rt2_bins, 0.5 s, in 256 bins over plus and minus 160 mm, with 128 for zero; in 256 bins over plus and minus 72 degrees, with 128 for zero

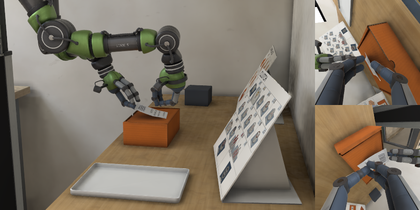R 590 -79 1025, -43 44 -79, -80 21 56, 0, tips 0 -3 143, 12 7 146, -12 4 147. L 480 -29 1008, 74 -37 -55, -29 56 -77, 14, tips 0 16 146, 12 -15 147, -12 -15 147. Base. Camera 904 -1536 1367, -21 95 -23, 98 22 -1

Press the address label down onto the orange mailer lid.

0 128 163 116 128 128 128 255 128 128 128 128 128 128 128 128 128 128 130 122 124 122 120 228 128 128 128 128 128 128 128 128 128 128 128 128
